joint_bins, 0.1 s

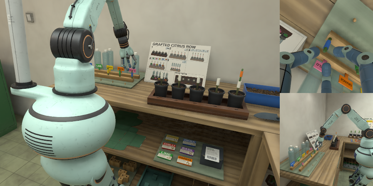R joints -8 37 98 -26 26 -62, 580 38 121, 28 -14 -95, -2 99 -15, 28, tips 0 -22 146, 19 11 147, -19 11 147. Torso joints 306. Base. Camera -594 -481 474, 86 33 -39, 36 -93 2

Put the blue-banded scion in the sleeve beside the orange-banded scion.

128 128 129 128 128 128 50 128 128 128 128 128 128 128 128 128 128 128 128 128
